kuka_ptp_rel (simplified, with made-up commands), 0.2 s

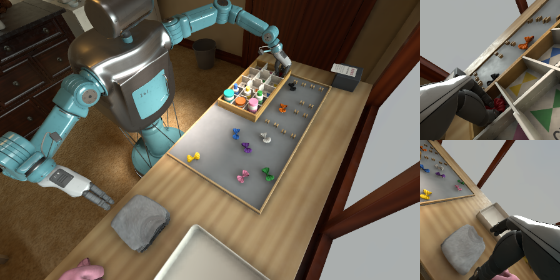R joints 12 64 47 122 81 -102 6, 417 -458 212, 0 0 -100, 99 17 0, 96, tips 15 -12 123, 21 106 124, 4 106 125. L joints 112 79 -113 77 99 -36 -5, 573 559 34, 0 0 -100, -100 0 0, 0, tips 15 -36 124, 16 -57 126, 6 -45 63. Torso joints 155. Base. Camera 850 -415 763, -39 45 -81, 81 58 -7

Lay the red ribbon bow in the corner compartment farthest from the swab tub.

L: PTP_REL {A1 0.26, A2 0.13, A3 0.19, A4 0.14, A5 -0.19, A6 -0.42, A7 0.10}
L: GRIP(2.1)
L: SET_thumb({thumb_x -0.1, thumb_y 3.7, thumb_z 0.4})
L: SET_index({index_x 0.0, index_y -2.3, index_z 0.2})
